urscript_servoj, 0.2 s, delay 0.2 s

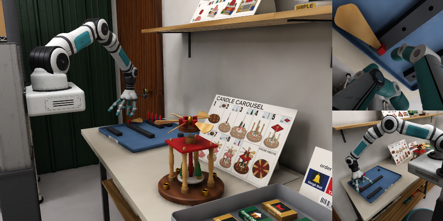R joints -45 62 68 4 54 -142, 502 469 88, -10 -2 -99, -99 -8 11, 158, tips 0 28 100, 20 -6 147, 69 94 130, -69 95 129, -21 -7 146. Torso joints 816. Base. Camera -14 -1262 506, 39 89 -22, 91 -41 -2
servoj([-0.7901, 1.0841, 1.1944, 0.0742, 0.9497, -2.4800])
rq_move(0)
set_thumb([0.000, 0.028, 0.100])
set_index([0.020, -0.006, 0.147])
set_middle([0.069, 0.094, 0.130])
set_ring([-0.069, 0.095, 0.129])
set_little([-0.021, -0.007, 0.146])
set_torso([0.816])
set_base([0.000, 0.000, 0.0000])

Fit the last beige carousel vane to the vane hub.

servoj([-0.7961, 1.1123, 1.1683, 0.0782, 0.9410, -2.5440])
set_thumb([0.000, 0.028, 0.099])
set_middle([0.068, 0.095, 0.129])
set_ring([-0.068, 0.095, 0.130])
set_little([-0.021, -0.007, 0.147])
set_base([0.000, 0.000, -0.0001])
